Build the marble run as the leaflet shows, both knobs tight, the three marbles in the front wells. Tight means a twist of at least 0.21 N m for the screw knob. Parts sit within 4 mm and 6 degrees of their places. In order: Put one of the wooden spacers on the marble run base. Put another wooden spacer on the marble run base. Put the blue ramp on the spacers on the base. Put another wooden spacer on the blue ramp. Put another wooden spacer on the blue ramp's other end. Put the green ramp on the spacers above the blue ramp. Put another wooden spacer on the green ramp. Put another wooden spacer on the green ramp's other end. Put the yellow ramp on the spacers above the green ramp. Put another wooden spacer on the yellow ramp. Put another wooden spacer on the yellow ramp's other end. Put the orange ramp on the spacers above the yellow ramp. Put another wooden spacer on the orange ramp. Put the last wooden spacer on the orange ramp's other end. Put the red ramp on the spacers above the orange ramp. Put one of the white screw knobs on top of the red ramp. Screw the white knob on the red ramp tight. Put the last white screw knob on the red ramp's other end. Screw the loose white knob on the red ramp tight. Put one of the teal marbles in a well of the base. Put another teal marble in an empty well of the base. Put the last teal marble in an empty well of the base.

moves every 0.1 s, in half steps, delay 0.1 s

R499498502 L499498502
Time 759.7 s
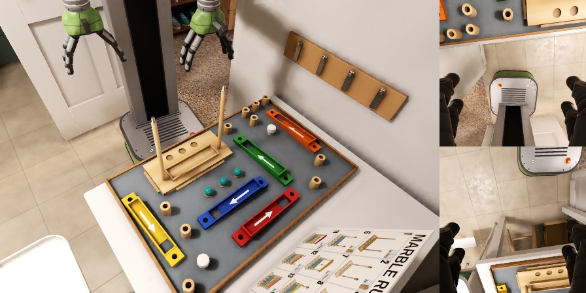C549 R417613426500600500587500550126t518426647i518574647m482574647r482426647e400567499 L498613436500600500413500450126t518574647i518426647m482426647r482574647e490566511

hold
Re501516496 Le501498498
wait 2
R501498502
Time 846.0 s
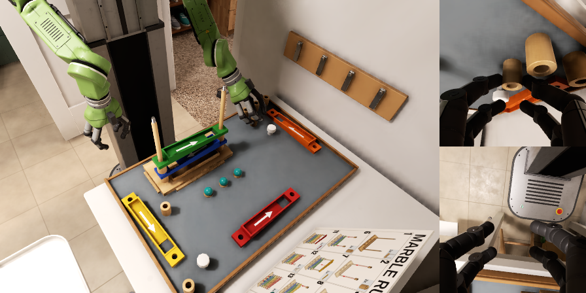C549 R427655390493600506568500574044t518470647i518530647m482530647r482470647e380561433 L542657421560577476537500593022t518518647i518481648m482484646r482517646e479572498

Lt500489496
Lt500488496i500517494m500509497r500491497
Li500516494m500504499r500496499
hold
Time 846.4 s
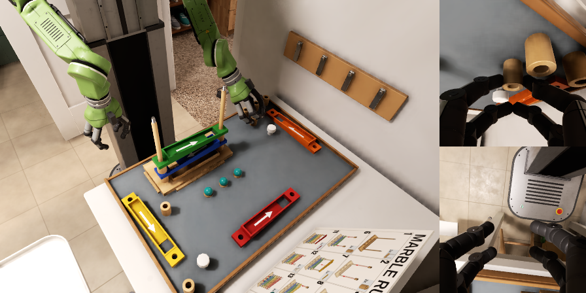C549 R427655390493600506568500574044t518470647i518530647m482530647r482470647e380561433 L542657421560577476537500593019t518518646i518483646m482494642r482507641e479572498

hold
L501476498
L499450498
L494428492
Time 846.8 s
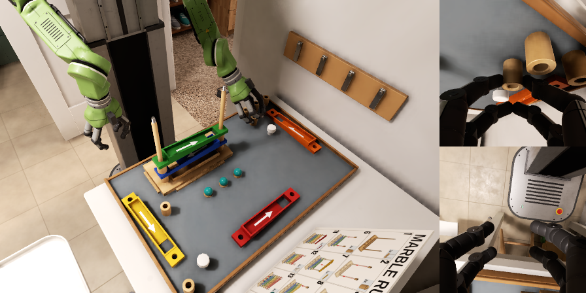C549 R427655390493600506568500574044t518470647i518530647m482530647r482470647e380561433 L542655421560577476537500593019t518517646i518482646m482494642r482507642e478571499

Re500498500 L488414482e523490527
Re500496500 L480408469e542502522
L473406461e556504507
L472406459e557510495
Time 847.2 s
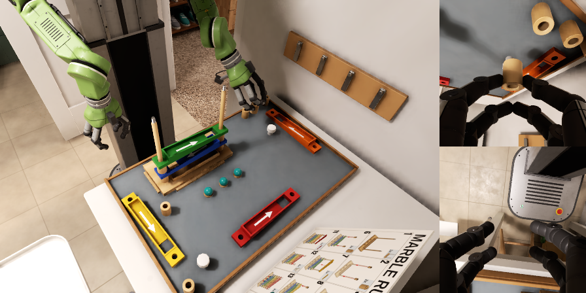C549 R427655390493600506568500574044t518470647i518530647m482530647r482470647e380561433 L539637418560577476537500593019t518517646i518482646m482494642r482507642e483569504

L470408458e551512481
L466408457e548512468
L462408458e542512454
L460410458
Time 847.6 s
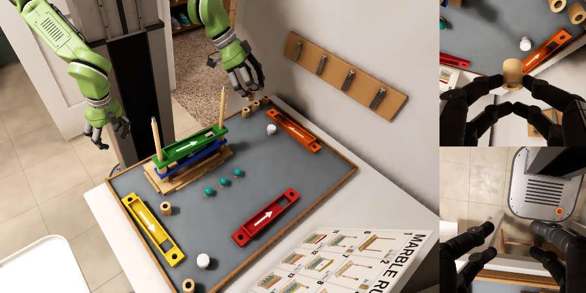C549 R427655390493600506568500574044t518470647i518530647m482530647r482470647e380561433 L533617409560577476537500593019t518517646i518482646m482494642r482507642e494570501

L459410455
L456410457
L454414456
L453434452
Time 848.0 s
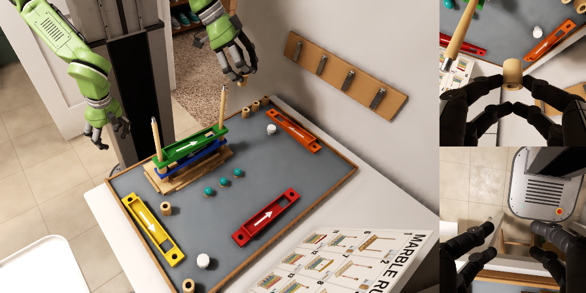C549 R427656390493600506568500574044t518470647i518530647m482530647r482470647e380561433 L523598401560577476537500593019t518517646i518482646m482494642r482507642e500573488

L452458449
L458490457
L469512469
L486514484500502500500
